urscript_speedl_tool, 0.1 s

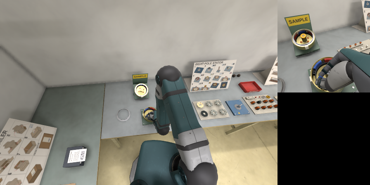R 70 842 364, -63 73 26, 55 17 82, 0, tips 15 36 124, 16 56 126, 7 45 66. Base. Head 14 55. Camera 1758, 0 82 57, 100 0 0

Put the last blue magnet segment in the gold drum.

speedl(in_tool([0.008, 0.001, -0.006, 0.00, 0.00, 0.00]), a=5)
rq_move(255)
set_thumb([0.010, -0.008, 0.009])
set_index([0.000, 0.000, 0.000])
set_middle([0.000, 0.000, 0.000])
set_base([0.000, 0.000, 0.00])
set_head([0.00, 0.00])
